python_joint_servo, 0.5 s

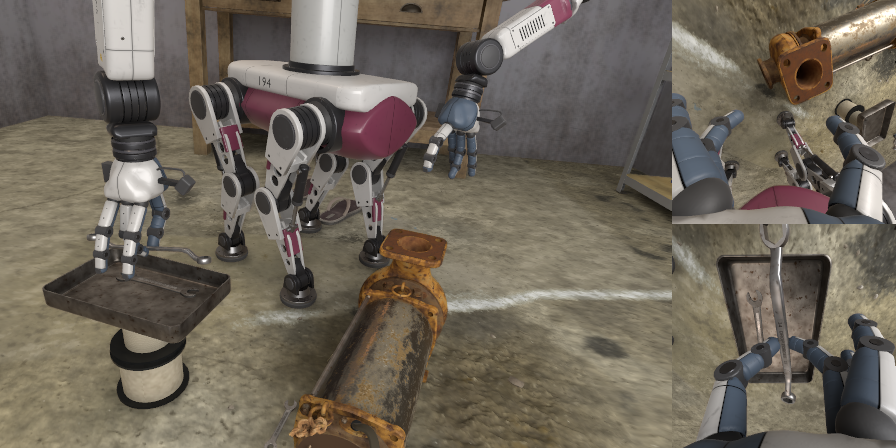R joints 85 66 25 82 -61 18 52, 216 -561 318, 2 1 -100, 50 -87 0, 7, tips 0 -13 145, 23 78 145, 0 11 146, -23 77 145. L joints 101 16 50 106 35 42 30, 418 -5 405, 0 -30 -95, 0 -95 31, 98, tips 0 60 145, 23 -102 129, 0 -55 146, -23 -103 129. Torso joints 10. Camera 851 -818 660, -61 68 -41, 72 69 7
right.servo_j([1.476, 1.154, 0.443, 1.435, -1.070, 0.322, 0.912])
right.gripper.move(0.007)
right.move_thumb(0.000, -0.013, 0.145)
right.move_index(0.023, 0.078, 0.145)
right.move_middle(0.000, 0.011, 0.146)
right.move_ring(-0.023, 0.077, 0.145)
left.servo_j([1.771, 0.273, 0.870, 1.842, 0.609, 0.738, 0.522])
left.gripper.move(0.098)
left.move_thumb(0.000, 0.060, 0.145)
left.move_index(0.023, -0.102, 0.129)
left.move_middle(0.000, -0.055, 0.146)
left.move_ring(-0.023, -0.103, 0.129)
torso.move(0.010)

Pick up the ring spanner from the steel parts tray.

right.servo_j([1.947, 0.961, 0.031, 1.847, -0.595, 0.490, 0.387])
right.gripper.move(0.000)
right.move_thumb(0.000, -0.002, 0.141)
right.move_middle(0.000, -0.004, 0.140)
right.move_ring(-0.023, 0.078, 0.145)
left.servo_j([1.837, 0.577, 0.916, 1.981, 0.451, 0.360, 0.475])
left.gripper.move(0.064)
left.move_thumb(0.000, 0.046, 0.145)
left.move_middle(0.000, -0.035, 0.147)
